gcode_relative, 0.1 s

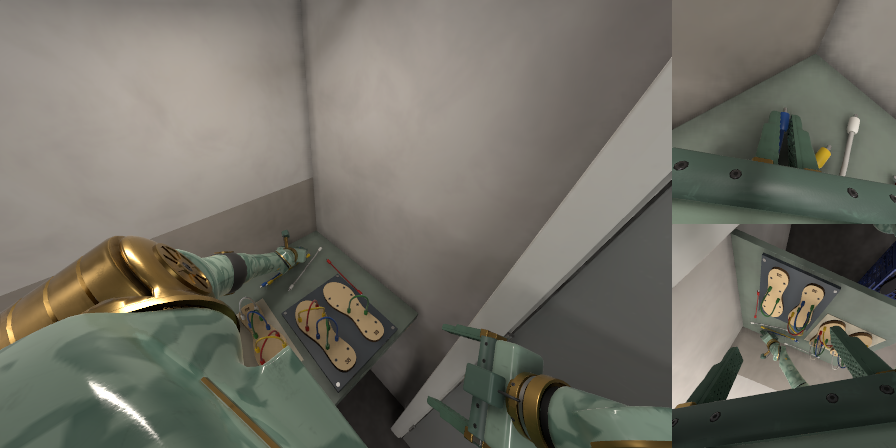R 310 36 306, 18 63 -76, -83 -32 -46, 100. L 452 661 11, 66 50 -57, 60 -80 0, 11. Base. Head 46 39. Camera 90 61 707, 54 56 -63, 72 -70 0

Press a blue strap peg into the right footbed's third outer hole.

T2 G91 G1 X0.4 Y0.3 Z3.5 A0.0 B0.0 C0.0 S0.0
